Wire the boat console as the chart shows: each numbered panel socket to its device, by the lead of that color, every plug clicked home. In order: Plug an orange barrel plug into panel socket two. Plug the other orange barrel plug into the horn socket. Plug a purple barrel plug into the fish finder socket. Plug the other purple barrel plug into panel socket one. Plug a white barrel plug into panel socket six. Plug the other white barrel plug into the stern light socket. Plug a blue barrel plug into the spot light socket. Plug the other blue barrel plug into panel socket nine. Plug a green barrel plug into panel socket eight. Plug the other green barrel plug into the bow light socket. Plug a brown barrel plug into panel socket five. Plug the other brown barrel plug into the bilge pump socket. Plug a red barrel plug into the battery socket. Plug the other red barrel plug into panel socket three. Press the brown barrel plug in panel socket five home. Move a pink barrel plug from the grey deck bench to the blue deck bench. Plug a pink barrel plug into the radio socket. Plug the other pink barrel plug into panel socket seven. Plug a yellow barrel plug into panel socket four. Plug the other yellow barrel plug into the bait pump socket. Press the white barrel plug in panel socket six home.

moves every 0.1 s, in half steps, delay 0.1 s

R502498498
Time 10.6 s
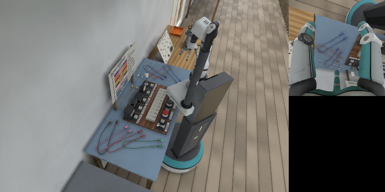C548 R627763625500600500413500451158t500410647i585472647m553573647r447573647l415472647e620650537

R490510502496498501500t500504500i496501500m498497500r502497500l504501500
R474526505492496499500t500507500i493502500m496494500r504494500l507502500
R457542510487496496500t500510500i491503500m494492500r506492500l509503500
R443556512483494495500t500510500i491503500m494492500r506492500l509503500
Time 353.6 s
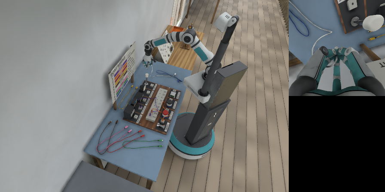C548 R522803622500600499401500513001t500492644i508497645m505507644r495507645l491497644e603690585

Rt500520485i471509474m483476475r518476475l528509475 B480524500
Ri470510473m482475474r518475473l529510474 B487516500
Rt500521484i469510472m482475473r519474473l530510473 B495507500
Rt500522483i469510471m481474472r519474472l531510472
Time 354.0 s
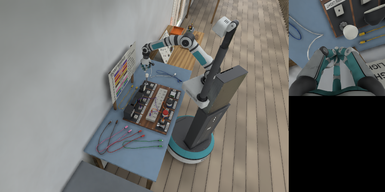C548 R518803611500600499401500513001t500492644i508498645m505507644r495507645l491497645e597690572

Ri468510470m481473471r520473471l532510471
Rt500523482i467511469m480473470r520472469l532511470
Rt500524481i466511467m480472468r521472468l533511468
Ri466511466r521471466l534511467
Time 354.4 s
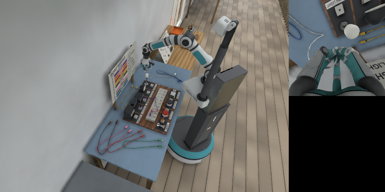C548 R518803612500600498401500514001t500492644i508498645m505507644r495507645l491497645e597690573

Rt500525480i465511465m479471466l535511466
Rt500525479i464511464m479470465r522470464l535511465
Rt500526478i464512463m478470464r522469463l536512464
Ri463512462m478469463r523469462l536512463
R504494499
R504472497501502504500
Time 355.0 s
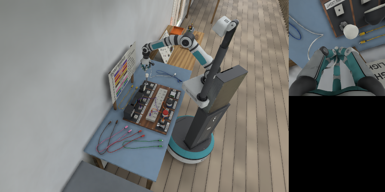C548 R518803612500600499401500513001t500493644i508498645m505507644r495507645l491497645e597690572

R505448493503504506500
R512428477504516509500
R519422460504530511500
R530430431502540510500
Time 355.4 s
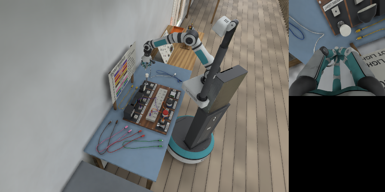C548 R519791609494600501403494522001t500493644i508498645m505507644r495507645l491497645e603683569

R538448408499544508500
R542468399497548507500
R544484398495550505500
R542492399493548505500
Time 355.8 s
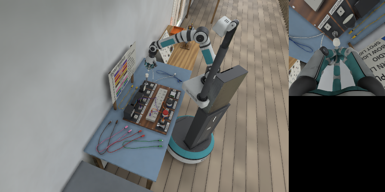C548 R528781586488599504420488558001t500493644i508498645m505507644r495507645l491497645e619668555

R540496399491548508500
R542502399491548508500
R544506398489548506500
R542516399489548504500
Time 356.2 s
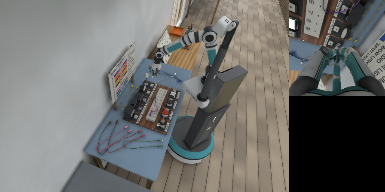C548 R536782567485599503443488581001t500493644i508498645m505507644r495507645l491497645e627663548

R542530399488548502500
R540552405487548498500
R534570419489548494500
R524588441490546490500
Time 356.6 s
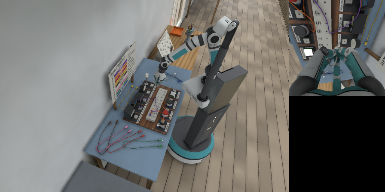C548 R545791545485599501476495597001t500493644i508498645m505507644r495507645l491497645e632661542

R516596463492542487500
R509588480496532487500
R504576491498520488500
R505562495498510490500
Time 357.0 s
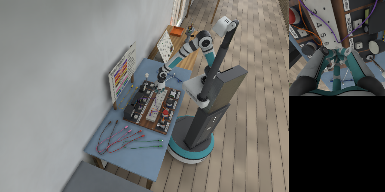C548 R547811538495600500504500600001t500493644i508498645m505507644r495507645l491497645e617668540

R504548497499504492500
R502526500
hold
hold
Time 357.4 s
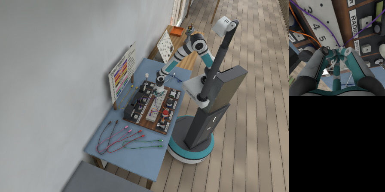C548 R548820537500600500507500600001t500493644i508498645m505507644r495507645l491497645e607674539

hold
hold
hold
hold
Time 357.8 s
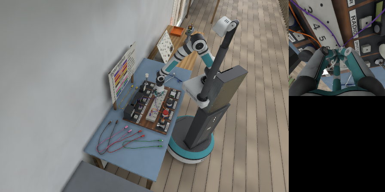C548 R548820537500600500507500600001t500493644i508498645m505507644r495507645l491497645e607674539

R500498502
hold
hold
hold
R504506497
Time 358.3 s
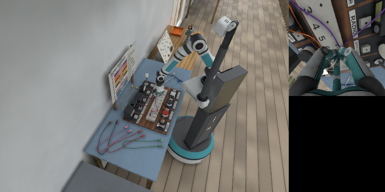C548 R548820537500600500507500600001t500493644i508498645m505507644r495507645l491497645e607674539

R506512497
R506512499
R504510501
R502508502
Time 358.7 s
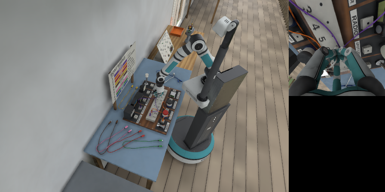C548 R548822537500600500507500600001t500493644i508498645m505507644r495507645l491497645e606675539

R502506502
R502508500
R502510498
R502514500
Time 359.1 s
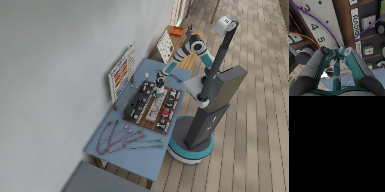C548 R548824537500600500507500600001t500493644i508498645m505507644r495507645l491497645e604676539

R502520498
R502520498
R502520498
hold
